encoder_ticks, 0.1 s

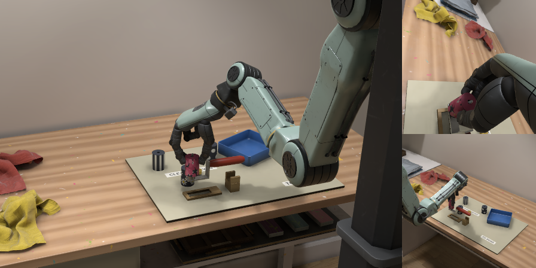R joints 2 14 93 30 -85 -51, 614 95 127, 0 1 -100, 61 80 1, 29, tips 19 30 149, 31 77 150, 8 78 150, -13 52 68. Torso joints 758. Base. Camera -833 725 933, 83 -37 -42, -40 -92 2
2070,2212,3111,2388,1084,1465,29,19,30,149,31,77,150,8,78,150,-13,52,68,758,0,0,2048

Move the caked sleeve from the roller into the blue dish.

2068,2215,3120,2382,1072,1479,14,21,41,146,30,71,149,8,74,148,-13,52,68,758,0,0,2048
